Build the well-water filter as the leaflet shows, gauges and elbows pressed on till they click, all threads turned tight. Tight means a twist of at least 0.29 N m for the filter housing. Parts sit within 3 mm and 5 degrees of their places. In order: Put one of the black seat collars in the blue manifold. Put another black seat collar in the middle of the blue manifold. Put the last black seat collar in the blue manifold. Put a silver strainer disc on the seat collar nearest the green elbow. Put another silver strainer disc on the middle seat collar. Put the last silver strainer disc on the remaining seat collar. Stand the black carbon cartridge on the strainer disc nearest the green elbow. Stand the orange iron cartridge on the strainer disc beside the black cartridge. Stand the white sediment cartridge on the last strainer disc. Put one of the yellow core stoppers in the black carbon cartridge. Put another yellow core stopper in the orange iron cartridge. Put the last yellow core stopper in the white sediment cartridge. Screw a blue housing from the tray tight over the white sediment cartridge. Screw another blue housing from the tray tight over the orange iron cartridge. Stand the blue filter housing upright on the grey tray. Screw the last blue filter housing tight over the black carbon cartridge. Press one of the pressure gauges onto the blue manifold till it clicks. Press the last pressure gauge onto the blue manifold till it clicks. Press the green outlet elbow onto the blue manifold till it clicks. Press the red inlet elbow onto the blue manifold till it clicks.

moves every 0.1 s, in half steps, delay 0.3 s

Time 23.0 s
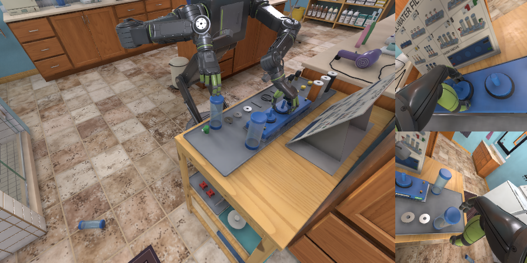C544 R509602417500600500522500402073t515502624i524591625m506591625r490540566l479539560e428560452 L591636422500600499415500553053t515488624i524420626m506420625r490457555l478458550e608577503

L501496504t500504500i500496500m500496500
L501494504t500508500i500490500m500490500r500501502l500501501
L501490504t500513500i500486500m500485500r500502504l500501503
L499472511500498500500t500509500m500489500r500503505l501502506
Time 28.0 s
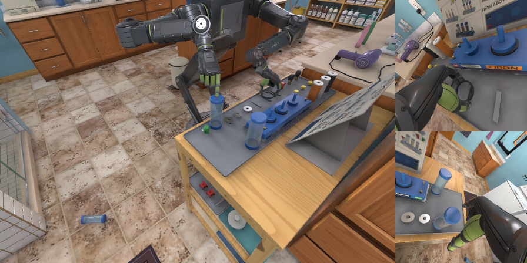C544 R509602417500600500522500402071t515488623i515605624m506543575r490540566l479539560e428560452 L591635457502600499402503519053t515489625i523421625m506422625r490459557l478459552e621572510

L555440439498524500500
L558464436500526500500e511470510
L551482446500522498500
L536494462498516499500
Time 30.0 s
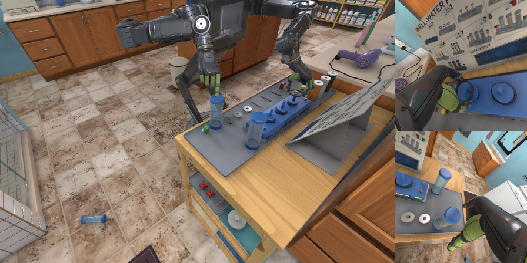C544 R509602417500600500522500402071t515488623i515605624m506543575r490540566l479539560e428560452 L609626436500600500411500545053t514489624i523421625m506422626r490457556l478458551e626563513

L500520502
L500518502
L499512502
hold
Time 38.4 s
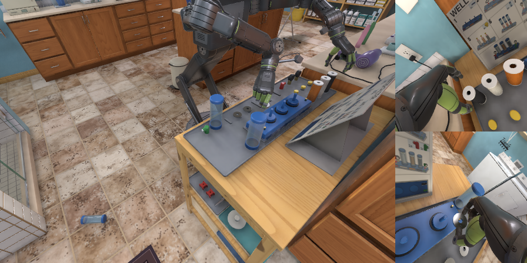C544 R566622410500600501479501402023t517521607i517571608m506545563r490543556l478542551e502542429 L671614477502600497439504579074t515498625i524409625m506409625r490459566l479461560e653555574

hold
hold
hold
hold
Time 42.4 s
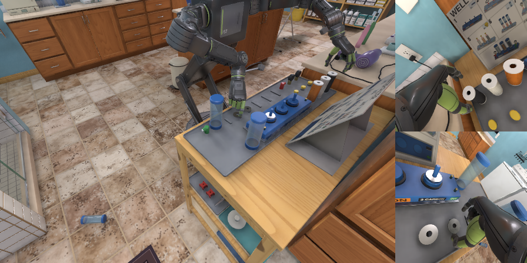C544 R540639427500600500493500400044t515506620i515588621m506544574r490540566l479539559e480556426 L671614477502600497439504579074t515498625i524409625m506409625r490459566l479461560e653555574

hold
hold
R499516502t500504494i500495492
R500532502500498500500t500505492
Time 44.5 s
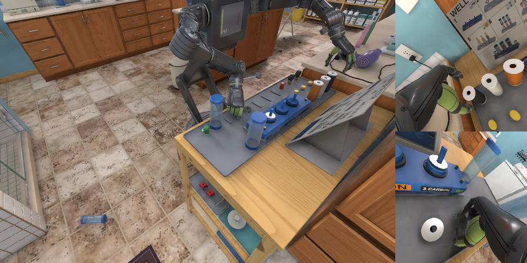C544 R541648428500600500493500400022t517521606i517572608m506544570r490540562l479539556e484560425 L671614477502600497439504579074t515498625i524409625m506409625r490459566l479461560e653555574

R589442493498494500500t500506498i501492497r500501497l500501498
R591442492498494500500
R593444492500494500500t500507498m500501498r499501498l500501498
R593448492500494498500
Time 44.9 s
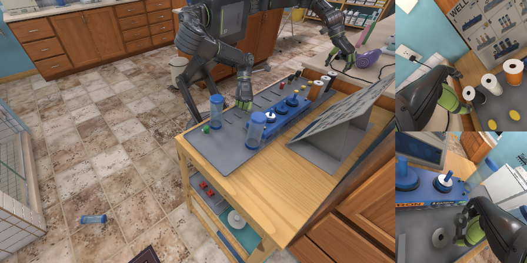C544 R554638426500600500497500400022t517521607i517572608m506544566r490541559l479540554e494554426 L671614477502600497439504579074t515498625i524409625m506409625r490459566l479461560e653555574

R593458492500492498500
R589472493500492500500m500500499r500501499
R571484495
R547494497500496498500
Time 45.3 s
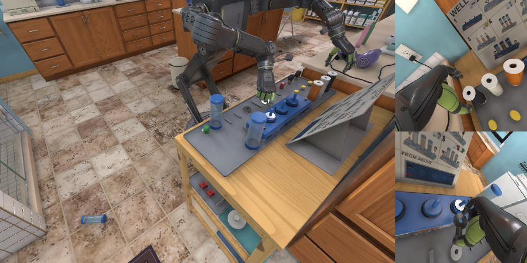C544 R575626424500600500502500400022t516521607i517572608m506545564r490542557l478541552e508550429 L671614477502600497439504579074t515498625i524409625m506409625r490459566l479461560e653555574

R520498499
R504498499
hold
hold
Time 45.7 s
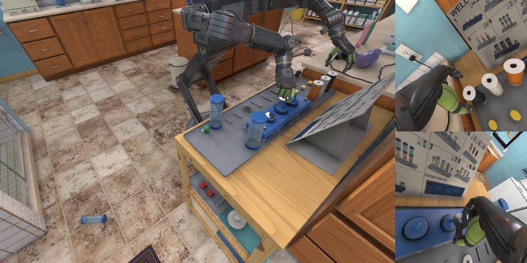C544 R589624423499600500506500400022t516521607i517572608m506545563r490543556l478541551e517550432 L671614477502600497439504579074t515498625i524409625m506409625r490459566l479461560e653555574

R496498501
hold
hold
hold
hold
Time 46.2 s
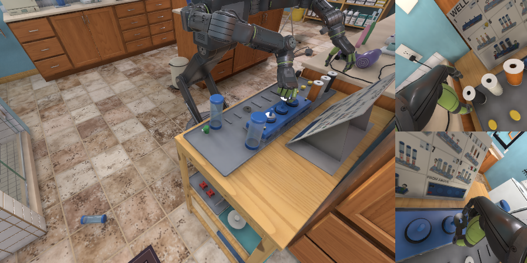C544 R589624423500600500506500400022t516521607i517572608m506545563r490543556l478541551e517551432 L671614477502600497439504579074t515498625i524409625m506409625r490459566l479461560e653555574

R497506497500500498500
R497516495
R495522495500500498500
R498524499
R498532500
R498536499
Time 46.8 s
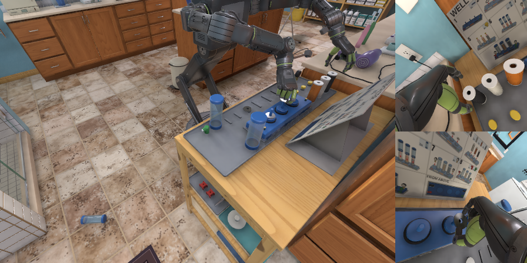C544 R589626422501600500506500400022t516521607i517572608m506545563r490543556l478541551e517552431 L671614477502600497439504579074t515498625i524409625m506409625r490459566l479461560e653555574

R496532499
R498520499
R498512500
hold
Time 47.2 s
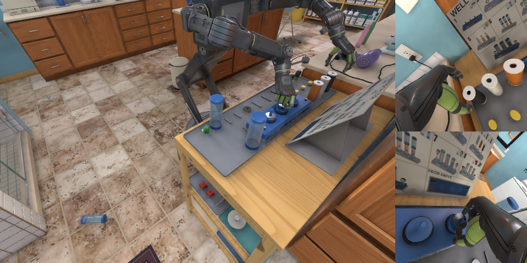C544 R589634422501600500506500400022t517521607i517572608m506545563r490543556l478541551e518556431 L671614477502600497439504579074t515498625i524409625m506409625r490459566l479461560e653555574

Rt499506498i501494498r500500499
hold
Rt499504499i501495499
R498500500500502500500t500501500i500498500
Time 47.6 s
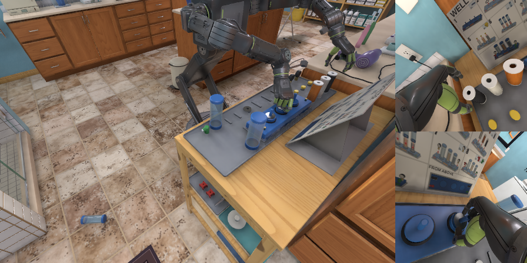C544 R589636422501600500506500400022t517520607i517571608m506545562r490543556l478541551e518557432 L671614477502600497439504579074t515498625i524409625m506409625r490459566l479461560e653555574

Rt500499500i500501500r500500501
Rt500496500i500503500 L498498500
R498498500t499495501i499506500
R498494500t498490509i498514512m500499505r500499504l500499501
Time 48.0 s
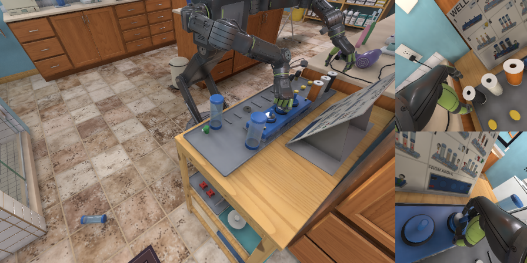C544 R589636422501600500505500400023t517520607i517572608m506545563r490543556l478541551e518558432 L671614477502600497439504579074t515498625i524409625m506409625r490459566l479461560e653555574

R498490500t499489513i499510512m500499506l500498505
R493476504500502500500t499492510m500500511l501498505
R480466509t498497504i500502502m500500509r500498504l500500502
R448478521500504500500t500500501m500500507l501499503e471476491
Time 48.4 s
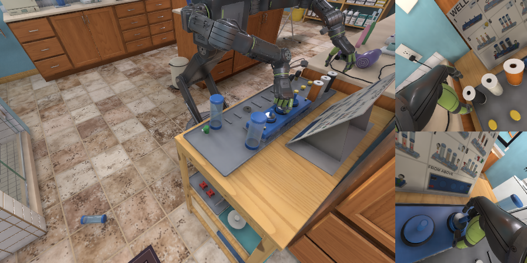C544 R589635422501600500505500400041t515508618i515585619m506543568r490542560l478540555e518557431 L671614477502600497439504579074t515498625i524409625m506409625r490459566l479461560e653555574

R418500535500508502500m500500501r500499503
R405512542500510502500r500500502
R405520542500510502500t500499500r500500502l500500501
R409526539500508502500m500500499
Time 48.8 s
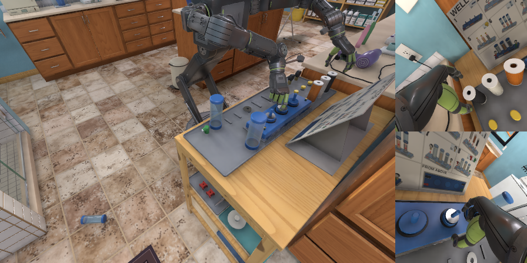C544 R579632427501600500501499400043t515507620i515587621m506543576r490540564l479539558e512553429 L671614477502600497439504579074t515498625i524409625m506409625r490459566l479461560e653556574

R416530535500506502500l500501501
R437526528500506502500
R458520521
R478510510502502500500
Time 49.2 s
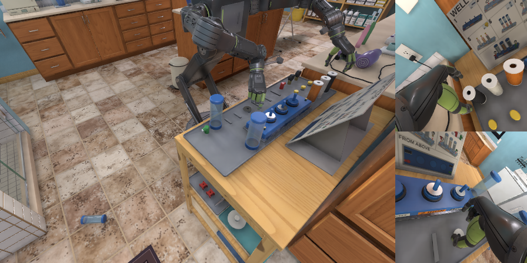C544 R559637435500600499495499400044t515506620i515587621m506544574r490540566l479539559e502555427 L671614477502600497439504579074t515498625i524409625m506409625r490459566l479461560e653556574

hold
hold
hold
hold
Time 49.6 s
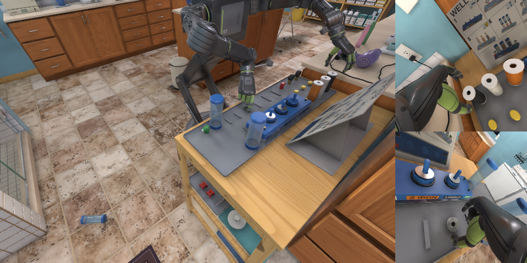C544 R554640438500600500493500400044t515506620i515587621m506544574r490540566l479539559e499557426 L671614477502600497439504579074t515498625i524409625m506409625r490459566l479461560e653556574

R499514502t500504494i500495492
R499532504t500505492
R501538504t500505492i500496492
R500534502498500500500t501505493i501496494
R499524502t501505494i501495495
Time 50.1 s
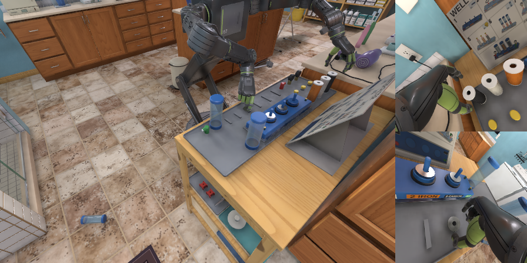C544 R554644438500600500493500400037t515511614i515582613m506544574r490540566l479539559e500560426 L671614477502600497439504579074t515498625i524409625m506409625r490459566l479461560e653556574

R499512502500500500500t501504496i501496497
R499504502t501505498i501496499
R498500500t501505499i501495500
Rt500505500i500495500
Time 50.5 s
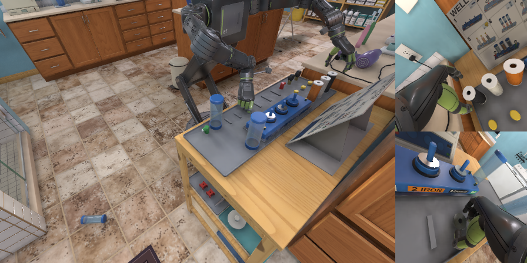C544 R554649439500600500493500400028t516517607i516576607m506544574r490540566l479539559e502563427 L671614477502600497439504579074t515498625i524409625m506409625r490459566l479461560e653556574

Ri500495500
Rt499500500i500499500
Rt500502499i500497499m500500498r500501498l500500498
Rm500500497r500500497
Rt501505499i501495499m500500497r500500497l501500497
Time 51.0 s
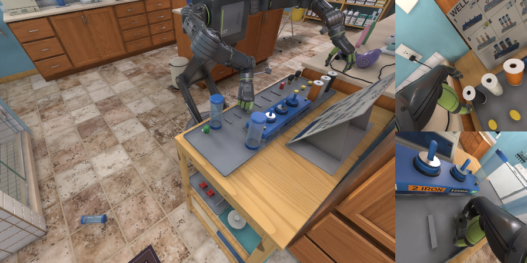C544 R554649438500600500493500400023t516520607i517572608m506544574r490540566l479539559e502563427 L671614477502600497439504579074t515498625i524409625m506409625r490459566l479461560e653556574

R498496500m500500497r500500497
R504482501m500500497l500501498
R516466500500498500500m500500497r500501498l500501498
R541456500
R565452498500496500500t500506499i501493498m500500497r500501498l500501498
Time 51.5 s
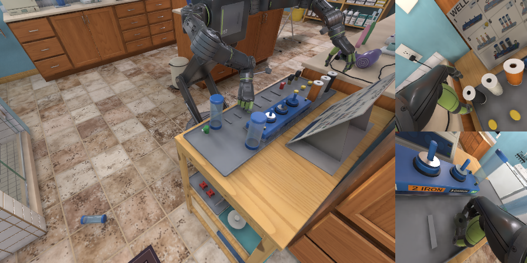C544 R555648438500600500493500400022t517521607i517572608m506544569r490540562l479540556e502563427 L671614477502600497439504579074t515498625i524409625m506409625r490459566l479461560e653556574

R580450497500494500500
R583448496500494500500t500507498i501492497m500500497r499501497l500501498
R582448496500494500500
R582448496500494498500
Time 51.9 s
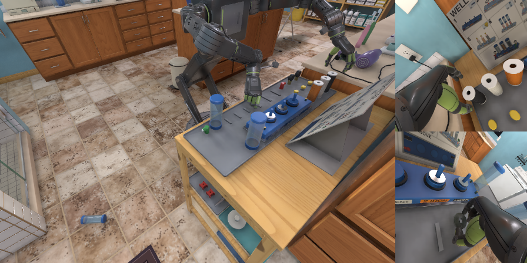C544 R566639438499600500496500400022t517521607i517572608m506544566r490541560l479541554e510557429 L671614477502600497439504579074t515498625i524409625m506409625r490459566l479461560e653556574

R584452498500494498500m500501498r500501498l500500499
R586460497498494499500
R584472498498494499500
R578484497500496498500
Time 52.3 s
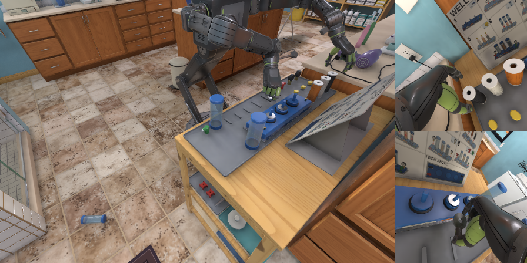C544 R587627437499600500501500400022t517521607i517571608m506544564r490542557l478542552e522553433 L671614477502600497439504579074t515498625i524409625m506409625r490459566l479461560e653556574

R559494498500496500500
R539496499
R516496500500498498500
R502498500
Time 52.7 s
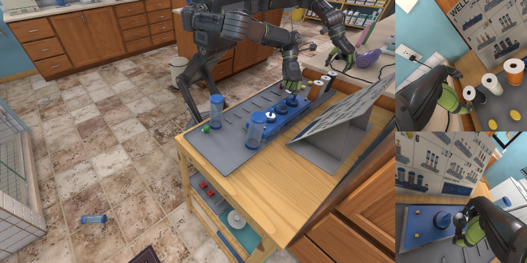C544 R603624436499600500504500400022t517521607i517571608m506545563r490543556l478542551e534553440 L671614477502600497439504579074t515498625i524409625m506409625r490459566l479461560e653556574

hold
hold
hold
hold
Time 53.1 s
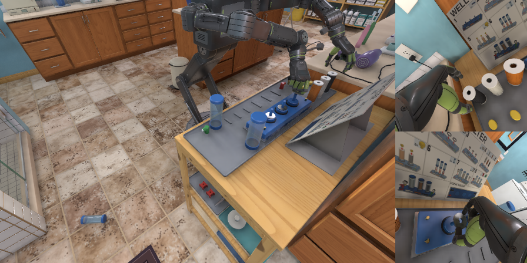C544 R607624436499600500505500400022t517521607i517571608m506545563r490543556l478542551e535553441 L671614477502600497439504579074t515498625i524409625m506409625r490459566l479461560e653555574

hold
R496506499 L496514501t500496500i500505500m500505500
R496516499500500502500 L497530503502500500500
R498522499 L499538502t500496500i500505500m500505500
R498526500 L498534500t500496500i500505500m500505500
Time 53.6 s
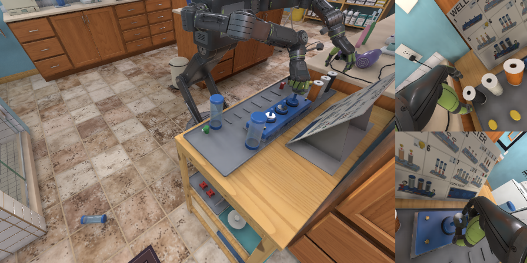C544 R607625436499600500505500400022t517521607i517571608m506545563r490543556l478542551e535554441 L671617477502600497439503579069t515496625i524412625m506412625r490459566l479461560e653556574

R498532500 L498524500500500500500t500496500i500505500m500505500
R498536500 L496512501t500496500i500505500m500505500
R498530500 Lt500496500i500505500m500505500
R498518500 Lt500496500i500505500m500505500
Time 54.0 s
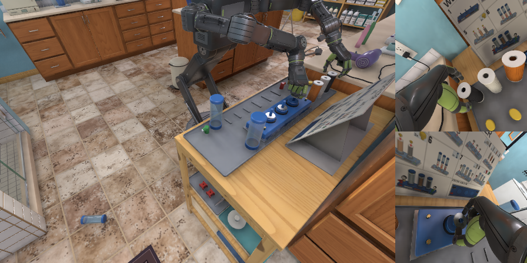C544 R607631436498600500505500400022t517521607i517571608m506545563r490543556l478542551e536557442 L671623478502600498439503579059t515491625i524418625m506417625r490459566l479461560e653559573

R498510500 L498498500t500496500i500505500m500505500
Lt500496500i500505500m500505500
Lt500496500i500505500m500505500
Ri501493498 Lt500495500i500505500m500505500
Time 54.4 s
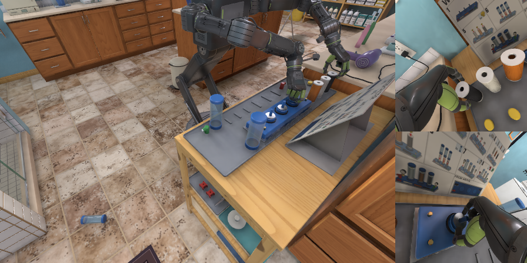C544 R606635436499600500505500400022t517521607i517571608m506545561r490543556l478542551e537560442 L671624478502600498439503579048t515487625i524424626m506424625r490459566l479461560e653559573

Lt500495500i500505500m500505500
Lt500495500i500506500m500505500
Ri501493497 Lt500499500i500501500m500501500
Lt500494499i500502499m500502499l500500499
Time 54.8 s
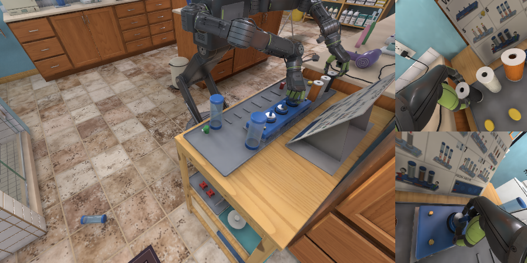C544 R607636436499600500505500400022t517521607i517571608m506545562r490543556l478542551e537560442 L671624478502600498439503579038t515482625i524430626m506430626r490459566l479461560e653559573

Rt500505498i501494498 Lt501488498i499504499m500504498r500500497l500500497
Rt500502499i500498499 Lt501483496i499508498m500507497
R499498502500502500500t500499500i500501500 L498494500t501482496i499509498m500508497r500500497l501500497
Rt499497500i499503500 L498472499t501482496i499511497m500509497r500500497l501499498
Rt498495501i499506500 L495444497l501499498e499474504
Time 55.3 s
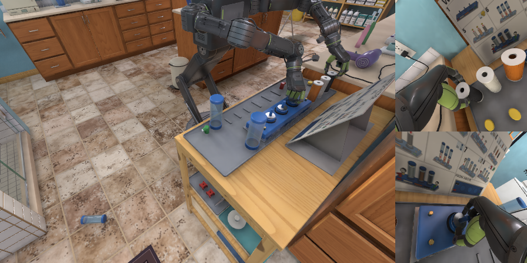C544 R607636436499600500505500400022t517521607i517571608m506545562r490543556l478542551e537560442 L671624478502600498439503579035t515480624i524430626m506431625r490459563l479461557e653559573

R500496500t499490509i499514512m500499505r500500503l501498502 L489418497r500500497l500500498e499464502
R498490500t500487515i499515517m500499506r500499504l500499503 L486400493t502482496l500500498e498462499
R494470499t501487514m500499511r500498507l501498506 L480394486r500499497l500500498e497462486
R483452496500498502500t502492508i500505505r500499504 L468402479500502500500e495462481
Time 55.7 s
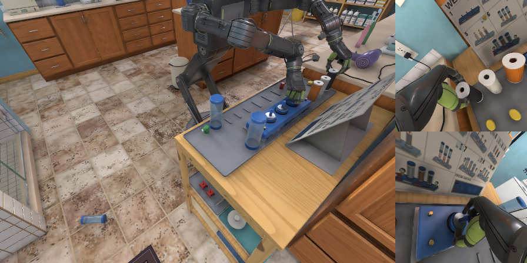C544 R607636436499600500504500400032t515515610i515580613m506544563r490542557l478541552e537560442 L670613477502600498439503579034t515480624i524431625m506431625r490459560l479460554e653555574

R454440489500494502500t501498502m500501508r500501503l500500503 L443436462500504500500r500499498l500499498e495470462
R423438482500490500500t499499501m500501502r500500502l500500502 L417474446500504500500e494482442
R405446476502488500500t498499500r500499503 L407492439500504500500r499499499e491488430
R399458474502486500500m500500499 L406498437500504500500e486488425
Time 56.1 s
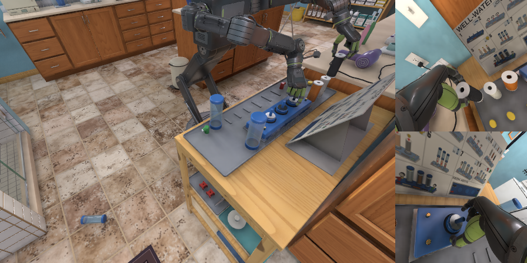C544 R604629435498600500506500400050t517502624i515592625m506543573r490541563l479539557e532554439 L666595473502600497439503579034t515480624i524431625m506431625r490459558l479460552e652547569

R397468474500484502500 L407500439500506500500
R395474474500484502500l500500501 L409498440500506500500
R395476474500484500500 L409496440
R392478473502484501500 L409500440500504500500e465490418
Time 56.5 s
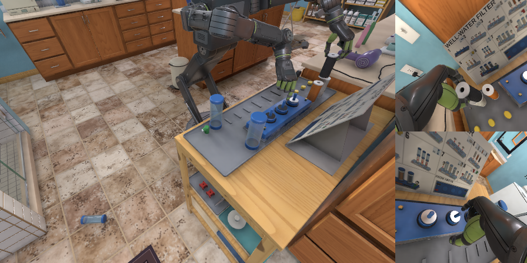C544 R584618429499600500516500401051t515501624i515592626m506544575r490540566l478539559e508546429 L645594459502600498442503581034t515480624i524431625m506431625r490458556l478459551e649544553

R394476473502484501500 L409500438500506500500e459490419
R395476474500484500500 L409500438498504500500e453496419
R395478476500484500500 L409502440498504500500e447498420
R395476476500486500500 L409500442498506500500
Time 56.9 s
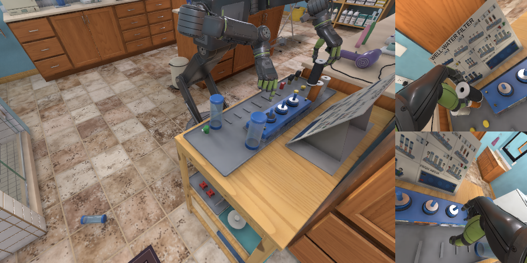C544 R561613423499600500528500404051t515501624i515592626m506544575r490540566l478539560e479543427 L626594445502600498445503584034t515480624i524431625m506431625r490458556l478459551e641542535

R397476476500486500500 L411500442
R399476475502484501500 L413502441500504500500
R399476474502484501500 L413502441500506500500e424506432
R397474474500484500500 L411500442498506500500e423518439
